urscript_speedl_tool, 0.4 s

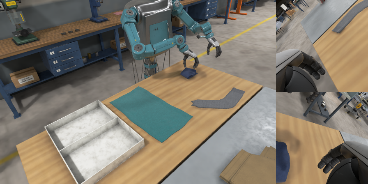R 329 654 1232, -7 100 -2, 99 7 -13, 48, tips 15 16 125, 21 79 126, 4 79 125. L 554 661 1409, 0 100 0, -63 0 77, 60, tips 15 -9 125, 21 -84 126, 4 -84 126. Base. Camera 1594, -5 57 82, 100 8 0

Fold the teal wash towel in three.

speedl(in_tool([-0.129, -0.046, 0.006, -0.05, 0.05, 0.69]), a=5) # right
rq_move(111) # right
set_thumb([0.000, -0.005, 0.000]) # right
set_index([0.000, 0.006, 0.000]) # right
set_middle([0.000, 0.003, 0.000]) # right
speedl(in_tool([0.136, -0.047, -0.005, 0.00, 0.00, 0.00]), a=5) # left
rq_move(94) # left
set_thumb([0.000, 0.000, 0.000]) # left
set_index([0.000, 0.000, 0.000]) # left
set_middle([0.000, 0.000, 0.000]) # left
set_base([0.000, 0.000, 0.000])
